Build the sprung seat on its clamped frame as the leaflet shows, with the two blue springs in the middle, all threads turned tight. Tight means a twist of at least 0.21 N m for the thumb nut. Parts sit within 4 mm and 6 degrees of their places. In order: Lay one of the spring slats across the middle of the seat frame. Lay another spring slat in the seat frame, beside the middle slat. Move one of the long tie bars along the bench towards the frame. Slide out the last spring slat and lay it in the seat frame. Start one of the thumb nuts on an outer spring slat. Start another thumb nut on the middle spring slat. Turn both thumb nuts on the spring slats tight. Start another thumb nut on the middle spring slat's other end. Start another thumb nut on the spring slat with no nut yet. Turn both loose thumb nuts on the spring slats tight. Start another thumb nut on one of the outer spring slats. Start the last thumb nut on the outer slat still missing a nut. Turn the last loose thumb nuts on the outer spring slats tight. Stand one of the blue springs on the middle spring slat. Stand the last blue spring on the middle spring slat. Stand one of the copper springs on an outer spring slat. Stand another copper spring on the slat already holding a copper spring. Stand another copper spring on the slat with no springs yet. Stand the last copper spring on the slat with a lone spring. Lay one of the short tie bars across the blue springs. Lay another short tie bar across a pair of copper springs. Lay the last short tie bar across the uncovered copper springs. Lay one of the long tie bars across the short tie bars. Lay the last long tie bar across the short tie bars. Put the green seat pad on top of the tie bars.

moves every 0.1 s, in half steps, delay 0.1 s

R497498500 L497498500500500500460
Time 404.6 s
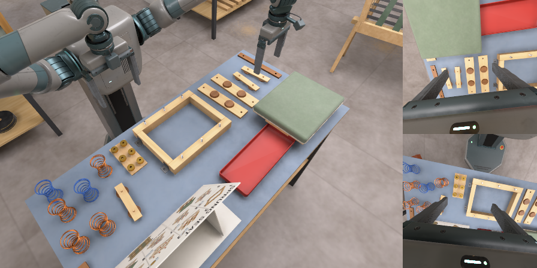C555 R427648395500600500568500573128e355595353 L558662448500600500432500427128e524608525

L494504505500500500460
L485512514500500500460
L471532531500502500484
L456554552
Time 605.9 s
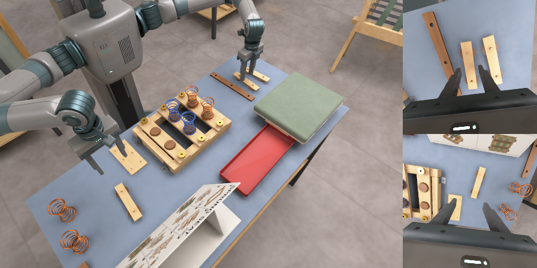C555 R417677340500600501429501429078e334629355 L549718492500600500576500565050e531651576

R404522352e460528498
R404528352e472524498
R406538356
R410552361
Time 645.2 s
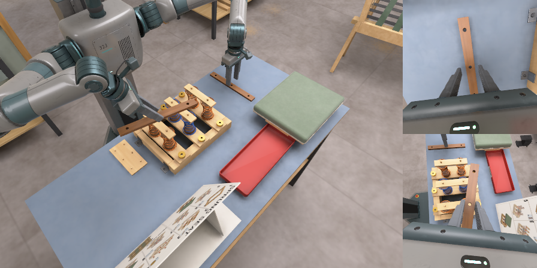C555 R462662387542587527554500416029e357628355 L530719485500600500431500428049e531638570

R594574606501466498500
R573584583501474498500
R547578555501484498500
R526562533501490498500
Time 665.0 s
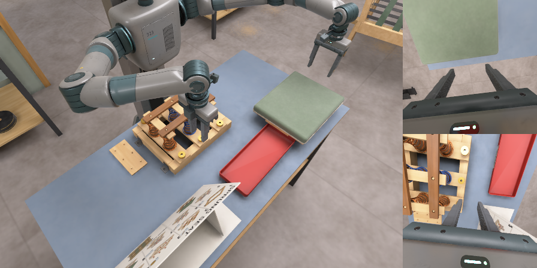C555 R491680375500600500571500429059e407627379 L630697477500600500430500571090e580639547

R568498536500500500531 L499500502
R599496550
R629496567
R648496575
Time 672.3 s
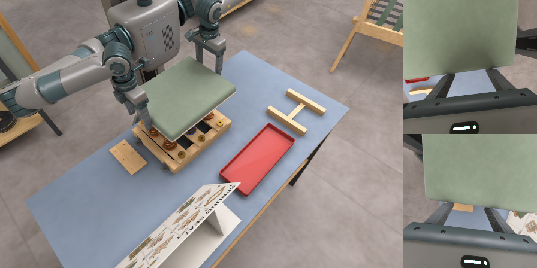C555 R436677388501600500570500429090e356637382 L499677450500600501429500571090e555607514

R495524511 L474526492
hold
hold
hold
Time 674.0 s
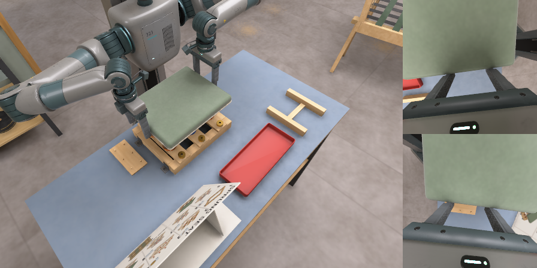C555 R435688388501600500570500429090e352641382 L497688450500600500429500571090e556612511

R503500507 L494498498
R499500504 L497496500
R497498500 L499494504e496492502
R491496496 L506494509
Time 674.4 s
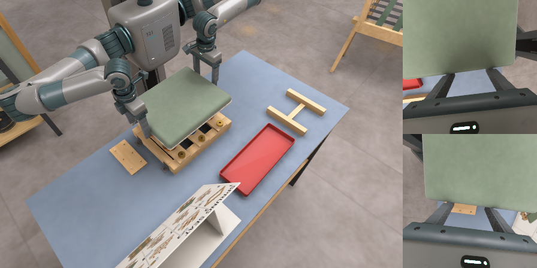C555 R434688388501600500570500429090e352641382 L497688450500600500429500571090e556612511

R487492491 L511488515
R485472490 L513470516
R487448494 L511448515
R491416496 L511418512
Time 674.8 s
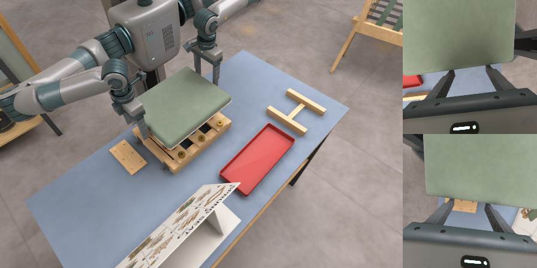C555 R432685386500600500570500429090e351641383 L499684452500600500430500571090e557610514

R490394493 L511396512e489456529
R483386486 L518386520e490452539
R473390479e502454511 L525390530e495456545
R472412478e494456515 L527412531e500470542
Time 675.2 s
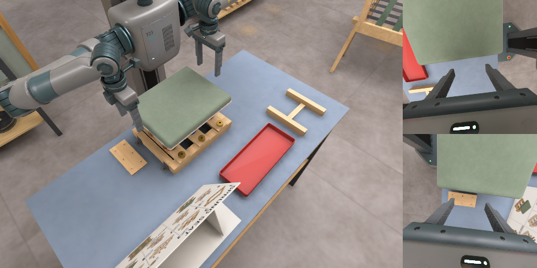C555 R430668384500600500570500429090e352635383 L501668454500600500429500571090e556603520

R477436481e491460516 L523438526e503480531
R485462490e495474511 L515464518
R492482494
hold
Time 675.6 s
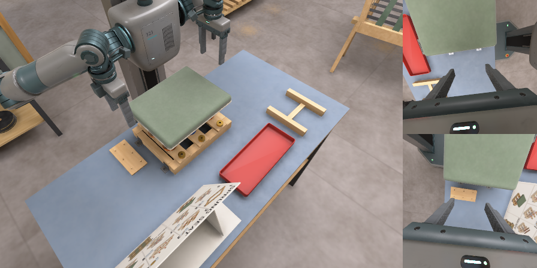C555 R427660381500600500571500429090e351630386 L504660457500600500430500571090e556600525

hold
hold
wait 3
R504498505 L501500506
R505498506 L503500507
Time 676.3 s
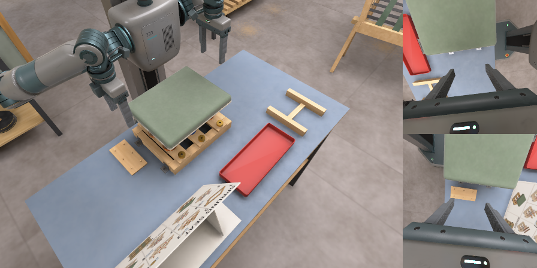C555 R427660381500600500570500429090e351630386 L504660458500600500430500571090e556600525

hold
hold
hold
hold
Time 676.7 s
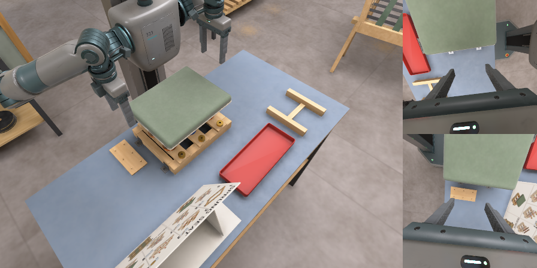C555 R428660381500600500570500429090e351630386 L505660458500600500429500571090e556600525

hold
hold
hold
hold
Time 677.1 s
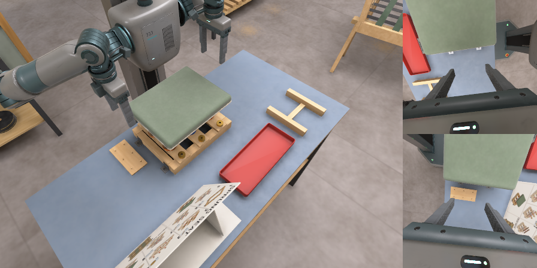C555 R428660381500600500570500429090e351630386 L505660458500600500429500571090e556600525

hold
hold
hold
hold
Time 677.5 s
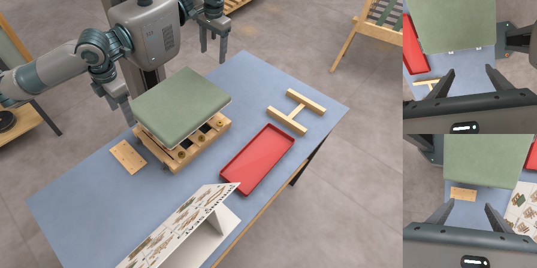C555 R428660381500600500570500429090e351630386 L505660458500600500429500571090e556600525

done
